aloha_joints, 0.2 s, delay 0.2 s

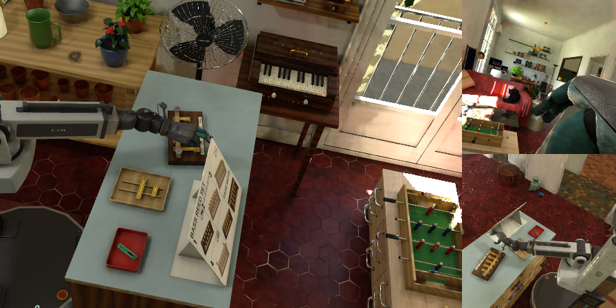R joints -13 78 23 -88 -27 117, 752 77 172, 71 8 -70, 64 -49 59, 60, tips 15 10 122, 24 85 123, 6 86 123, -9 31 78, -18 32 70. Torso joints 693. Base. Camera 529 -1178 1584, 17 63 -75, 98 -10 14
[-0.232, 1.366, 0.023, -1.529, -0.464, 2.037, 0.64, 0.015, 0.010, 0.122, 0.024, 0.085, 0.123, 0.006, 0.086, 0.123, -0.009, 0.031, 0.078, -0.018, 0.032, 0.070, 0.693, 0.000, 0.000, 0.000]

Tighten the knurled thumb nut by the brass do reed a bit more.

[-0.186, 1.337, 0.020, -1.836, -0.340, 2.335, 0.65, 0.015, 0.010, 0.122, 0.024, 0.085, 0.123, 0.006, 0.086, 0.123, -0.009, 0.031, 0.078, -0.018, 0.032, 0.070, 0.693, 0.000, 0.000, 0.000]
